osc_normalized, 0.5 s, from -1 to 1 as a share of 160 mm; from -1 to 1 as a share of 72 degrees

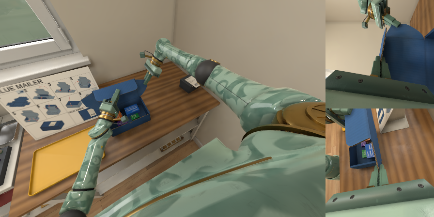R 622 -201 979, 1 60 -80, 100 0 1, 2. L 574 -34 1016, 74 -63 22, 29 1 -96, 2. Base. Camera 117 -37 1407, 52 -30 -80, -49 -87 0

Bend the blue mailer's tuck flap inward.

[0.000, 0.000, 0.000, 0.000, 0.000, 0.000, 1.00, -0.004, -0.004, 0.015, -0.002, 0.051, 0.001, 0.99, 0.000, 0.000, 0.000]
